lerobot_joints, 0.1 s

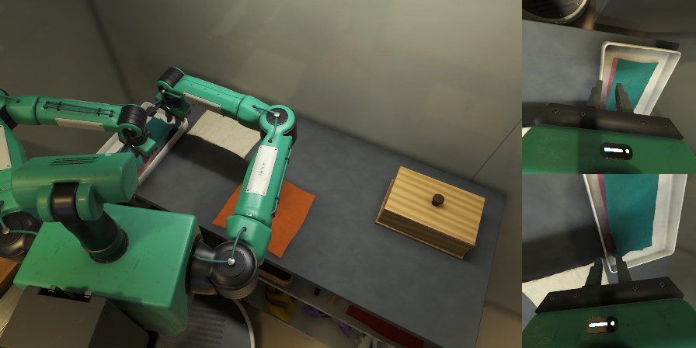R joints 95 9 -94 80 -86 75 -88, 630 87 104, 8 19 -98, 36 91 21, 25. L joints 100 38 -98 123 90 -94 63, 467 152 103, 8 18 -98, 36 91 20, 25. Torso joints 534. Base. Camera -203 -361 1132, 54 9 -84, 16 -99 -1
{"right_j1.pos": 94.7, "right_j2.pos": 9.4, "right_j3.pos": -94.3, "right_j4.pos": 80.2, "right_j5.pos": -85.6, "right_j6.pos": 75.2, "right_j7.pos": -87.8, "right_grip.pos": 23, "left_j1.pos": 99.6, "left_j2.pos": 37.5, "left_j3.pos": -98.1, "left_j4.pos": 123.5, "left_j5.pos": 89.5, "left_j6.pos": -94.2, "left_j7.pos": 63.4, "left_grip.pos": 23, "t1.pos": 534.4, "forward.pos": 0.0, "left.pos": 0.0, "turn_left.pos": 0.0}

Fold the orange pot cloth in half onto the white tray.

{"right_j1.pos": 94.7, "right_j2.pos": 9.4, "right_j3.pos": -94.3, "right_j4.pos": 80.2, "right_j5.pos": -85.6, "right_j6.pos": 75.2, "right_j7.pos": -87.8, "right_grip.pos": 23, "left_j1.pos": 99.6, "left_j2.pos": 37.5, "left_j3.pos": -98.1, "left_j4.pos": 123.5, "left_j5.pos": 89.5, "left_j6.pos": -94.2, "left_j7.pos": 63.4, "left_grip.pos": 23, "t1.pos": 534.4, "forward.pos": 0.0, "left.pos": 0.0, "turn_left.pos": 0.0}
